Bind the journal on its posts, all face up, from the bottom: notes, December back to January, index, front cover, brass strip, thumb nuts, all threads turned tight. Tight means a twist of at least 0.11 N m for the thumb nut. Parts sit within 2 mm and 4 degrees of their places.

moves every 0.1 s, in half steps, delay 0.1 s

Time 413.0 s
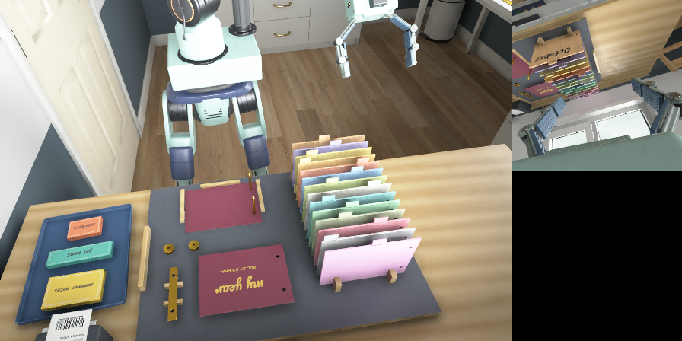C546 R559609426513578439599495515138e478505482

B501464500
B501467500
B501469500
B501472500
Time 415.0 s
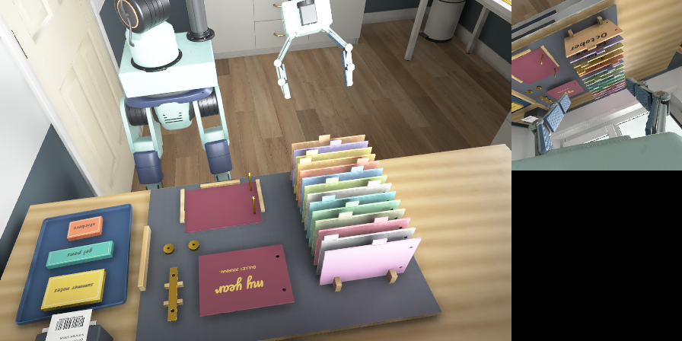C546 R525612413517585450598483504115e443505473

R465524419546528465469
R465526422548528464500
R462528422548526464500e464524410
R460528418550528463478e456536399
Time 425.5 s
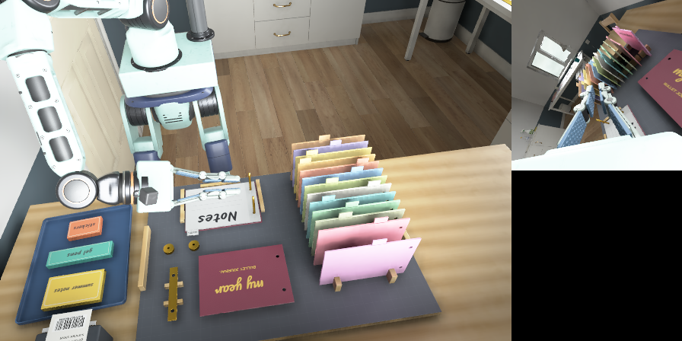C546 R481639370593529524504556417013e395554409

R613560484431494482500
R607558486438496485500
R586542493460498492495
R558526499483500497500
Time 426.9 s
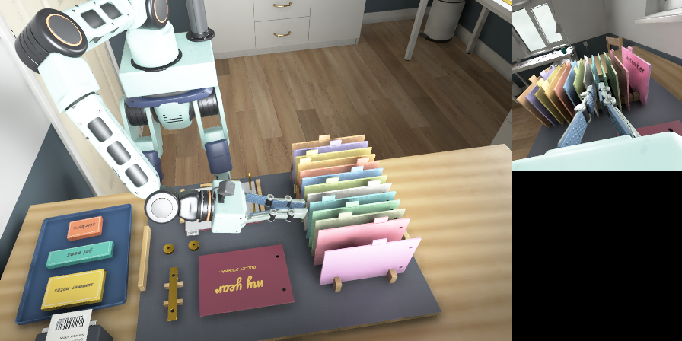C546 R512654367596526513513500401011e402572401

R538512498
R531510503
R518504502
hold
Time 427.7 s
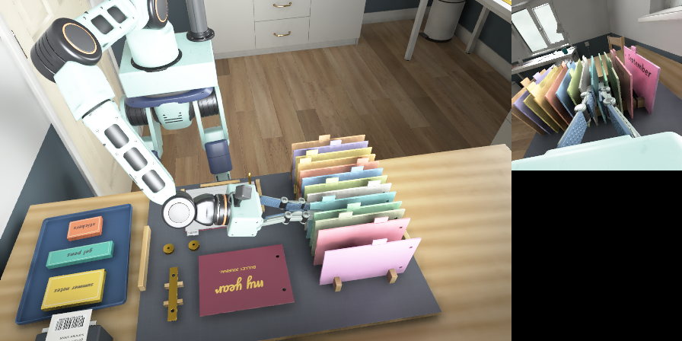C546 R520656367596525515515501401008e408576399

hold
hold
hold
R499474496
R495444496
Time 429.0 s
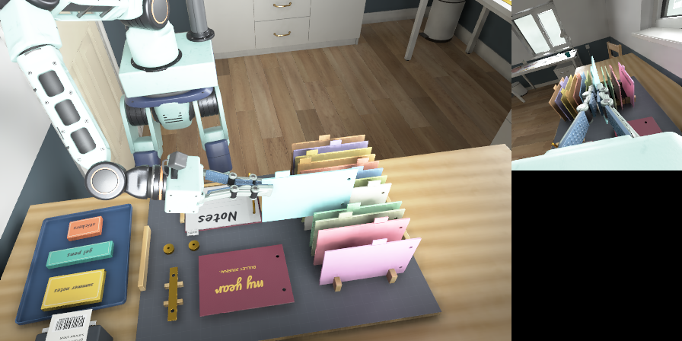C546 R491631363596526514514500401003e393553410

R392510495520500503500
R415520508537502508500
R441524517551502510500
R458526524559504510500
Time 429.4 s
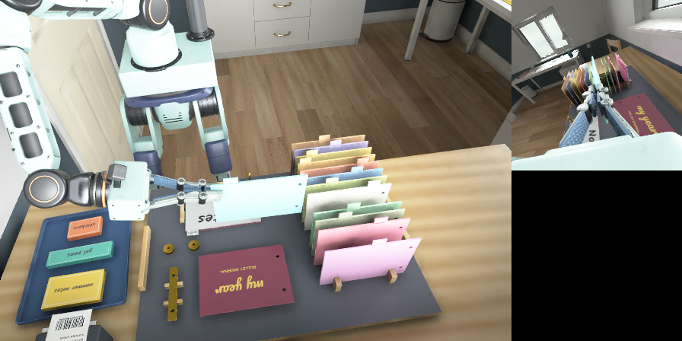C546 R468632361595527517513515402003e385554412

R470526526561504511500
R471526528560504512500
R468526527560504512500
R468526527560504512500
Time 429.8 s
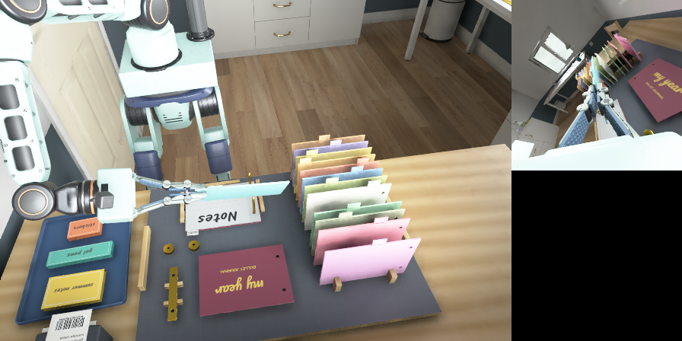C546 R460637367593525526508556418003e386557410

R468524527560502512500
R470524526560502512500
R470524526560504512500
R468524527560504512500
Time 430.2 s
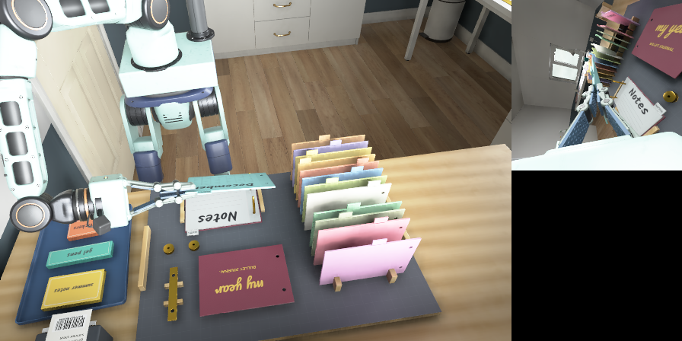C546 R453643373592520534499587450003e387563408

R468526527557504511500
R470530523554504511500
R482544515536502506500
R493556507517500503500
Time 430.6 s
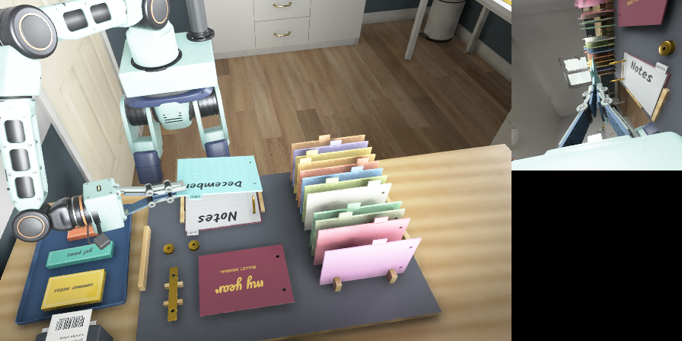C546 R446648378592512538490599492003e387570406

R498552504506500501500
R500534500
R500516500
hold
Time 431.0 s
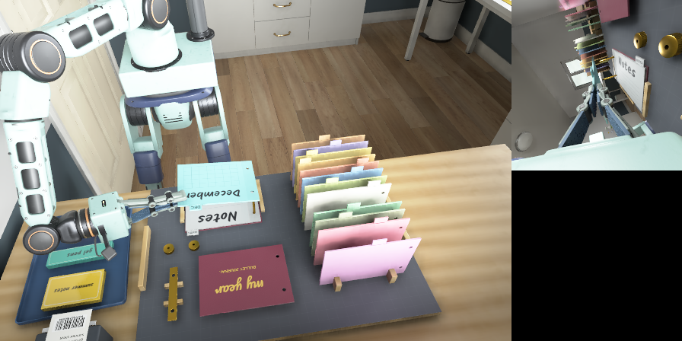C546 R445659379592510539489599499003e387580404

R500500500
R500500500
hold
R501504502502502499500
R501506502502504499500
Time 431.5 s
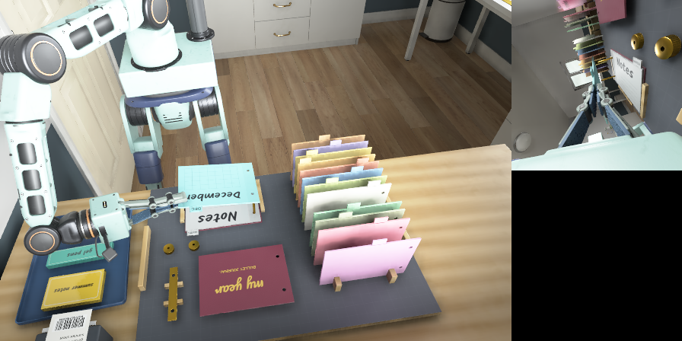C546 R445659379592511538489599499003e387581404

R501508502
R500510500
R500512500
R500512500
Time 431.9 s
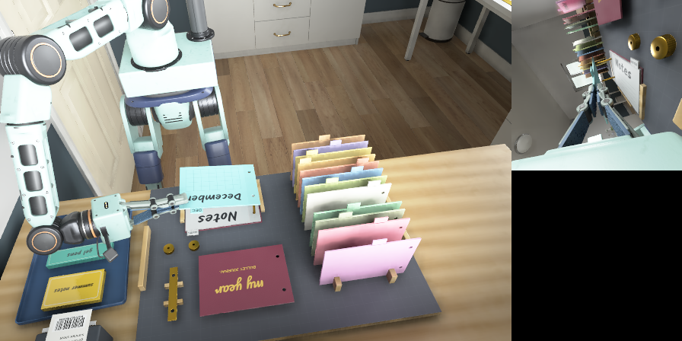C546 R446661380592510537489599500003e387582404

R500512500
R500512500
R500510500
R501508502
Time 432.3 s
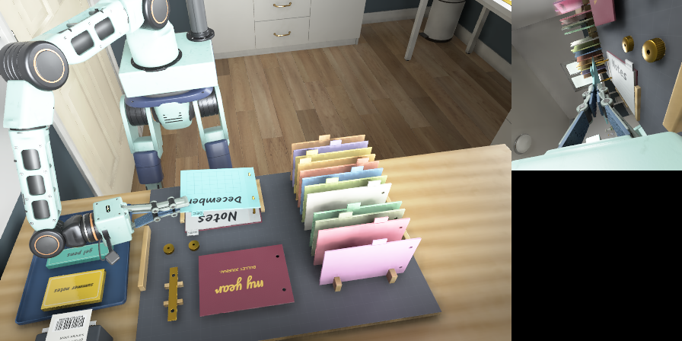C546 R446664380592510537489599500003e387585404

hold
hold
hold
R500514500499502506500
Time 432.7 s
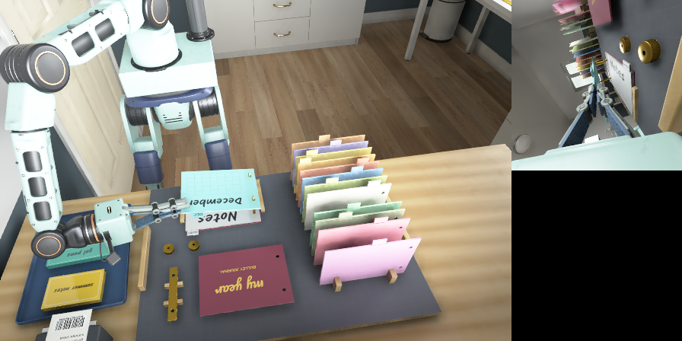C546 R446665380592510537489599500003e387585404

R503528500497500510528
R503530500498500511500
R503528500500500510500
R502516499
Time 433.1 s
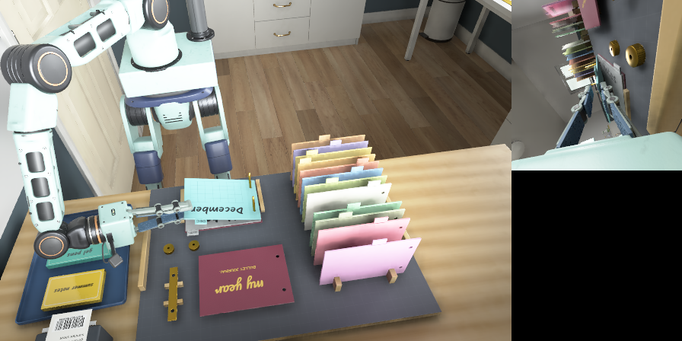C546 R446670380592517536482598499026e388585403

R498506497500500503500
R480496492
R461484486
R461450483
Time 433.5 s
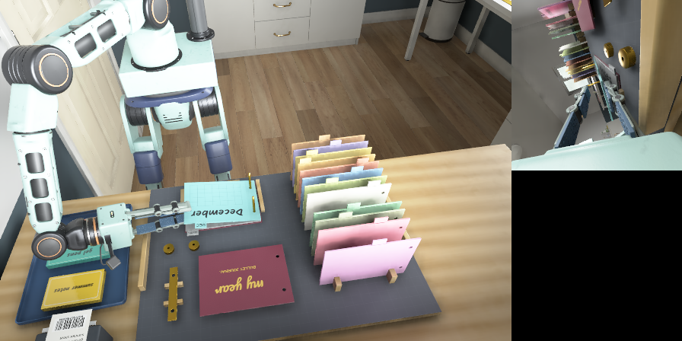C546 R443671379591519536480598498034e388586403

R482414485494500499492
R525396483477498494500e499406516
R563398478457494491485
R588404472443492489500
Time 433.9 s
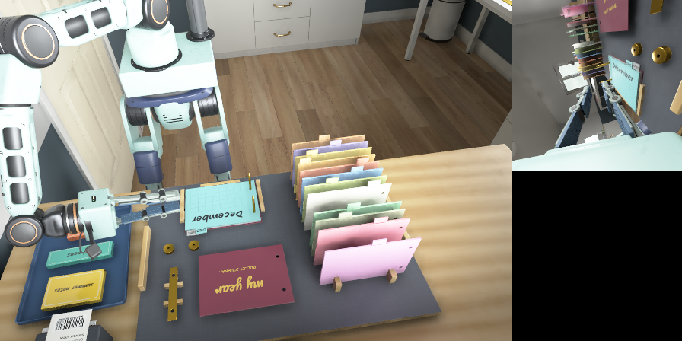C546 R444653375592521534483598487024e386573405

R600416469436492486492
R609438467431492485500
R614466464428492485500
R616500463427492483500
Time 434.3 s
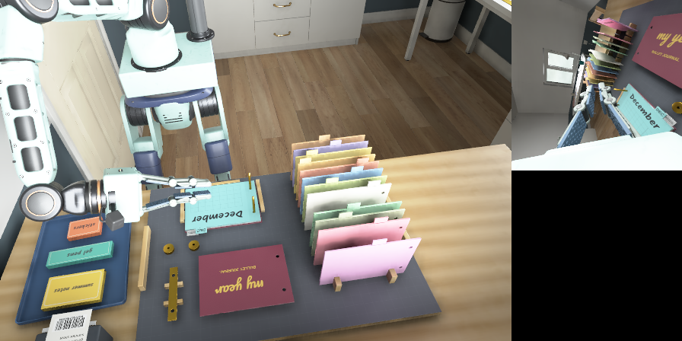C546 R466637368592528528494581441012e393556409

R619526460426492481500
R617548462426492481500
R617558462426492481503
R614562464431494482500
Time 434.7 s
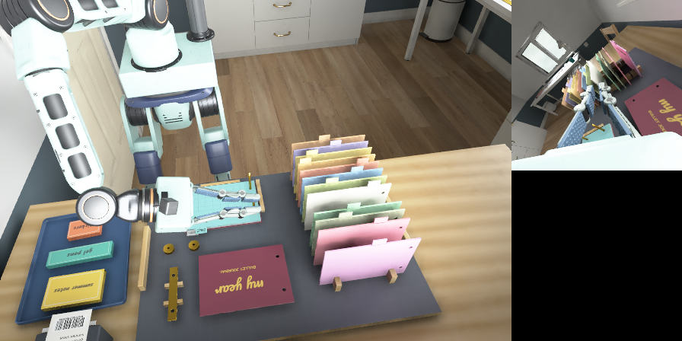C546 R491643360594528520508538408012e399560405

R607558468439496487500
R583542483460498492496
R558526496482500495500
R529514499
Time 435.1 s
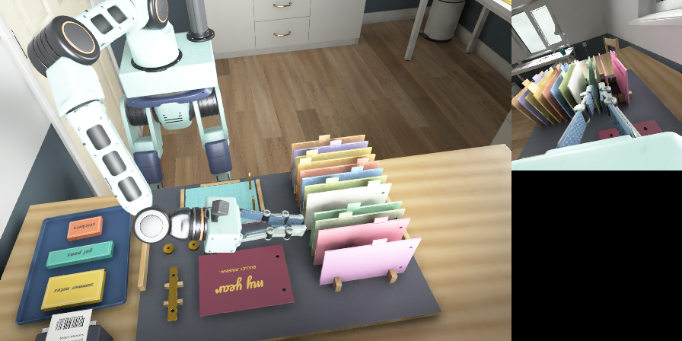C546 R512653355596526514514501401011e407575400

hold
hold
hold
hold
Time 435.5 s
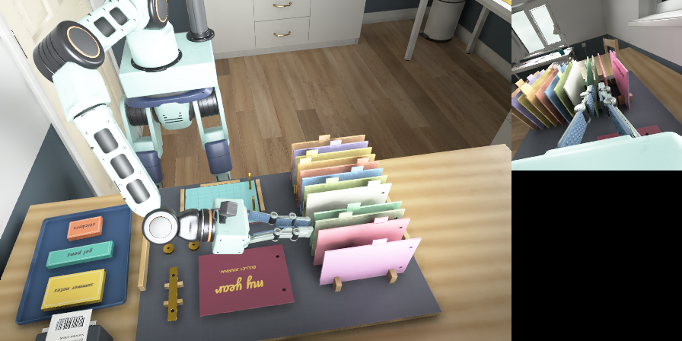C546 R514654355596525513513500401011e409577399

R500500500
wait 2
R516506498498498501500
R532510497498496501500
R539512500
R531510503
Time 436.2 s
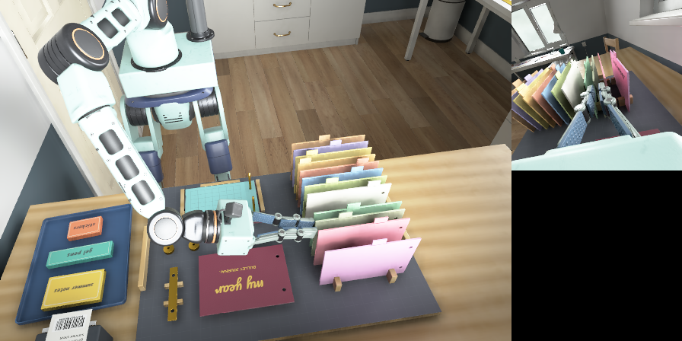C546 R517655355596526514515500401011e412579399

R517504503
R506502501
hold
R500500500500500500489
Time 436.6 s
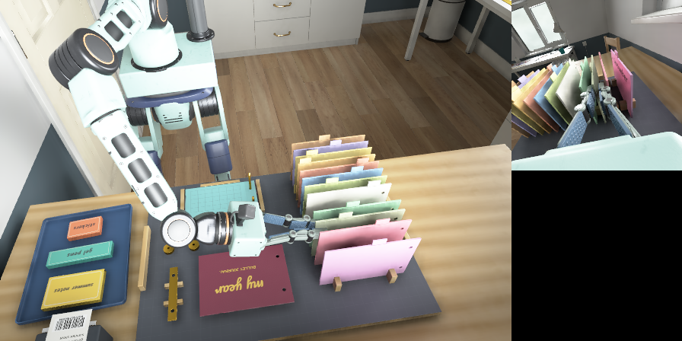C546 R522656355595526514515500401011e415580398

hold
hold
hold
hold
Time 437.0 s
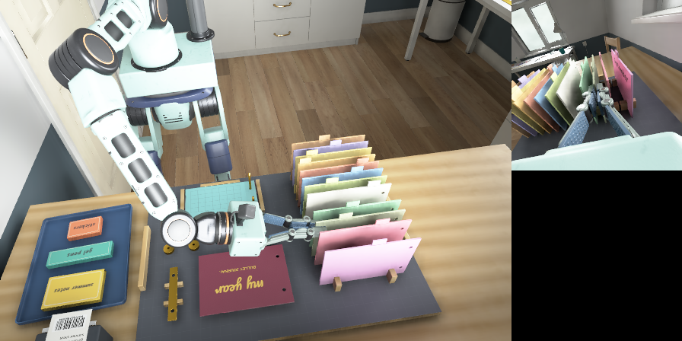C546 R522656356595526515515500401004e415580398

hold
hold
R499472496
R497442495
R480410492
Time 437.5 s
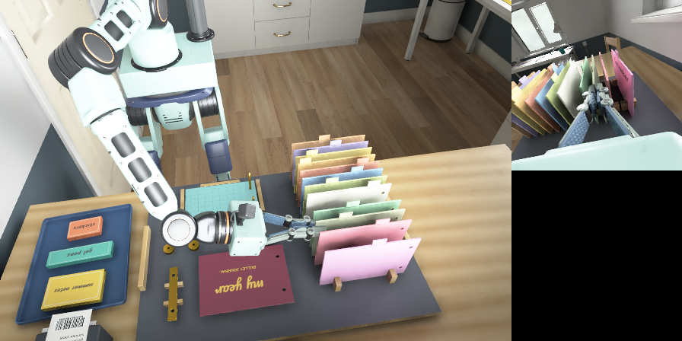C546 R522655356595526515515501401003e415579398

R457398491499500498500
R424412490
R396438485
R379462480
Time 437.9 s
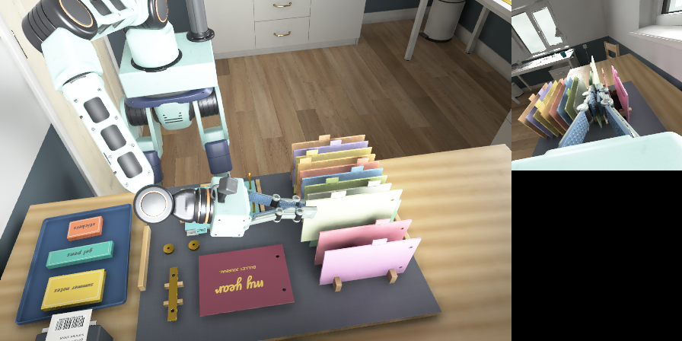C546 R513636354595527514514500401003e408563402

R376478480
R374492481
R376498484504500499500e445510512
R392510500520500503500e455512509
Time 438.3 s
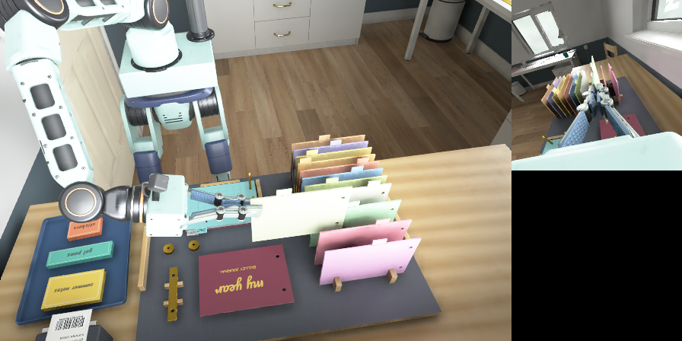C546 R486630350595526514515500401003e396559406

R415518518539502507500
R441524531551504510500
R457524540559504510500
R468524545560502512500
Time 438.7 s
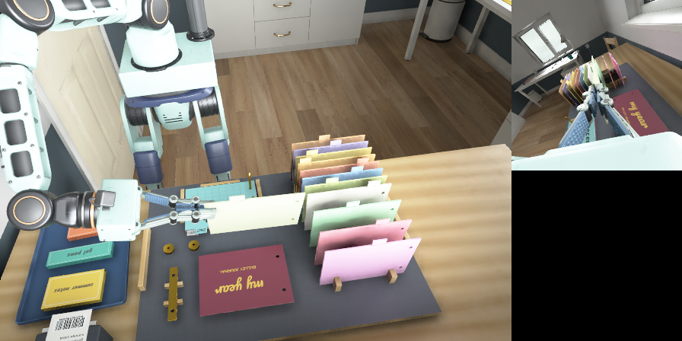C546 R467633353595527519512525404003e389561408

R469526543560502512500
R467526543560504512500
R466526541560504512500
R466524541560504512500
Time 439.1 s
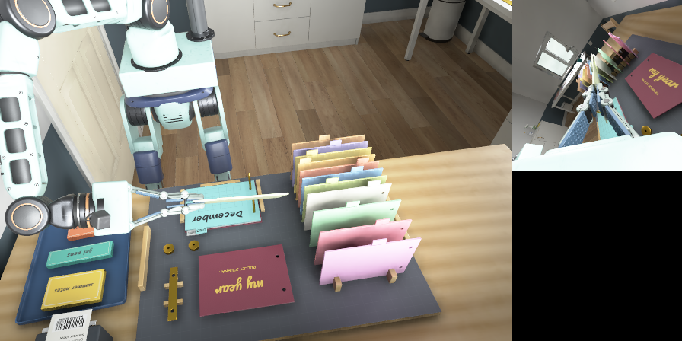C546 R459639362593524528505565424003e389562407

R467524543559504510500
R467524543559504510500
R466524541560502512500
R466526541560502512500
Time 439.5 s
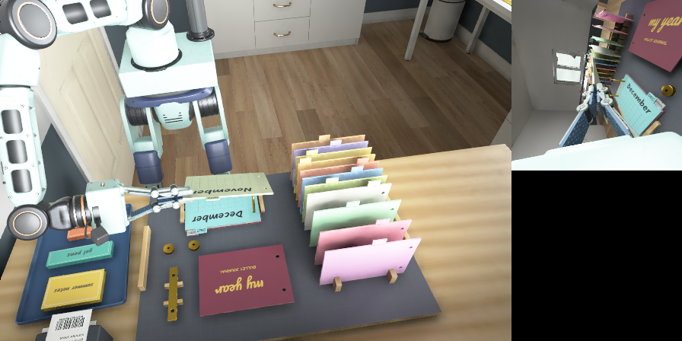C546 R452644371592518534497592460003e388566406

R469530539554504511500
R479544529536502506500
R490556514518500502500
R498552504
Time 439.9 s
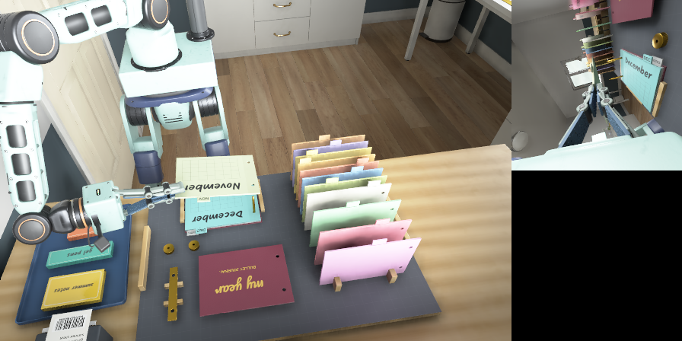C546 R445651379592511538489599497003e387573405

R500536500501500502500
R502516499
R502506499
hold
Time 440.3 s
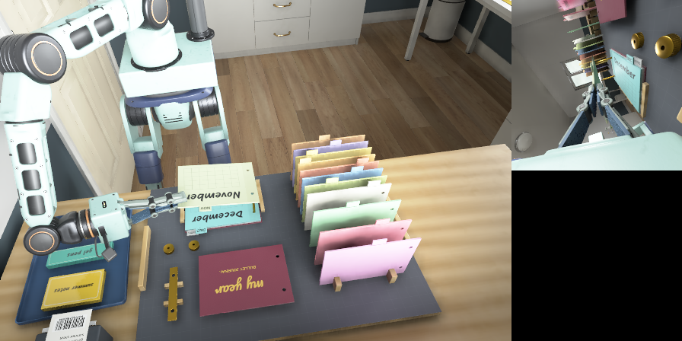C546 R445659379592511539489599500003e387581404

hold
hold
R500502503499502498500
R499506506500504497500
R501508504
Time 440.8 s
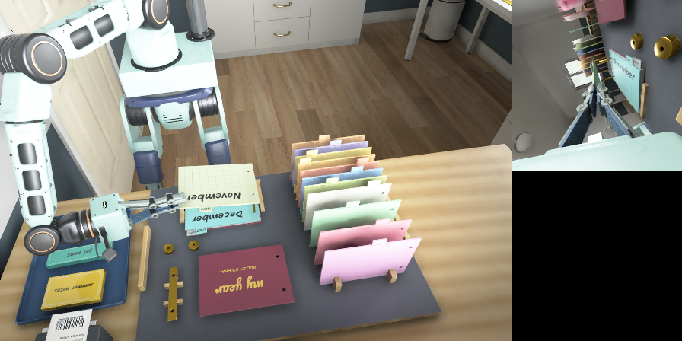C546 R445660379592511538489599499003e387581404

R501510502
R500512500
R498512501
R500512500
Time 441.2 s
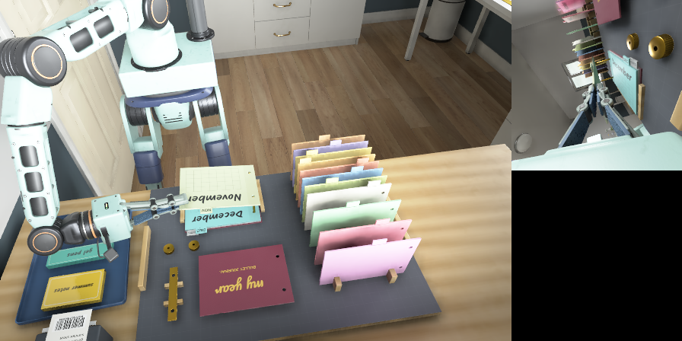C546 R445662380592510537489599500003e387583404

R500510500
R500510500
R500508500
hold
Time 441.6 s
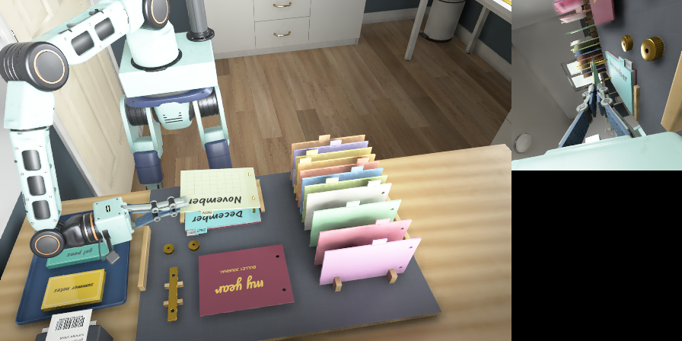C546 R445664380592510537490599500003e387585404

hold
hold
R500514500499500506500
R503528500499500508528
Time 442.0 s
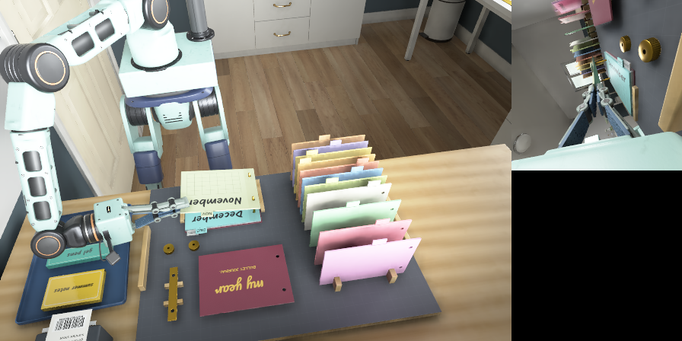C546 R445665380592510537489599500003e387585404

R503532500500500510500
R503526500500500510500
R502516499
R497504500
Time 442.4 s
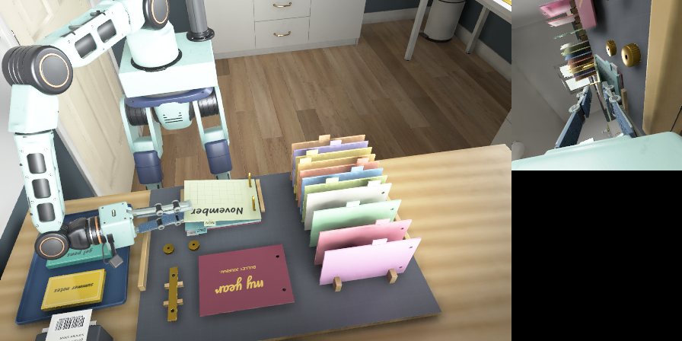C546 R446671380591517537482598499032e388586403

R480496492
R462484485
R462452485498500501500
R480416492494500499493
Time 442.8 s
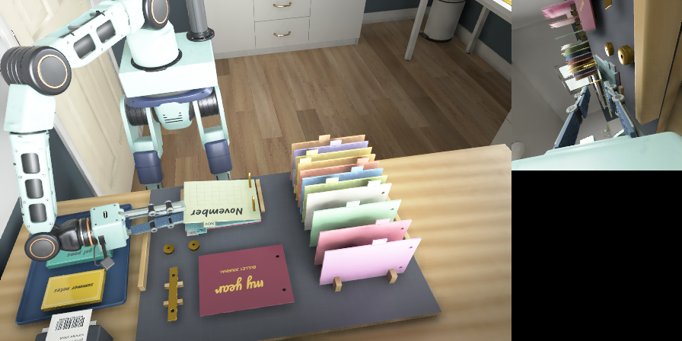C546 R441669378591517537482598499034e387587403

R517396510477496494500
R554392528459492490485e504372529
R579402540445490488500
R589416547436490486491
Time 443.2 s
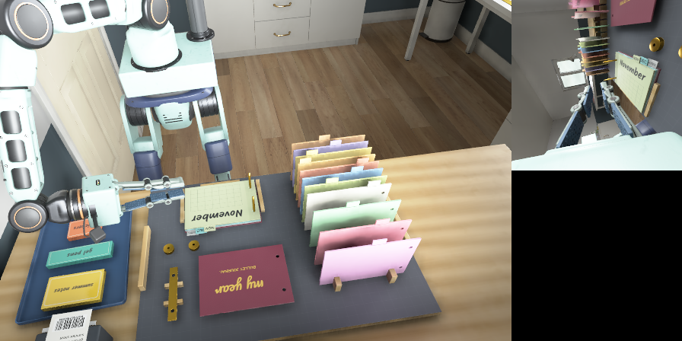C546 R447647381591521535487596477018e387565408

R598442553431490485500
R602468558427490483500
R603500560426490481500
R604528561426490481500
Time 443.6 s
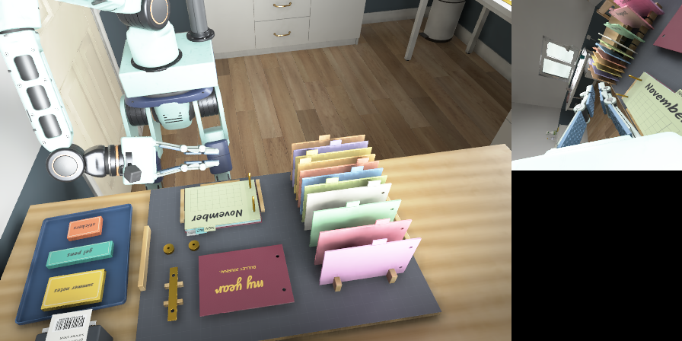C546 R468636393592528528499572431012e390543417

R603548562427492480500
R604558564427492480503
R600558559431494482503e464590466
R598554556438494485503e466608465
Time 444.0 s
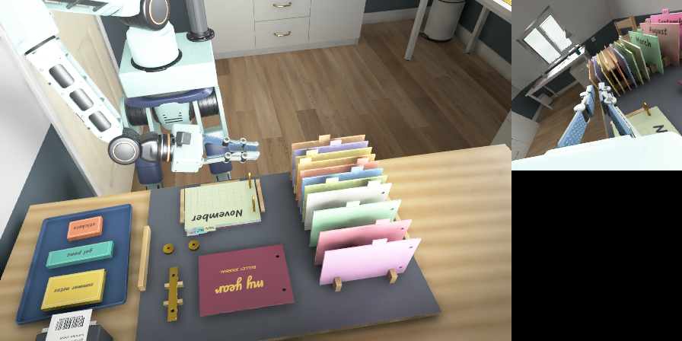C546 R490646406594527519512526404014e387549415

R578540538460496492496
R555524520483498497500
R530512508494500499500
hold
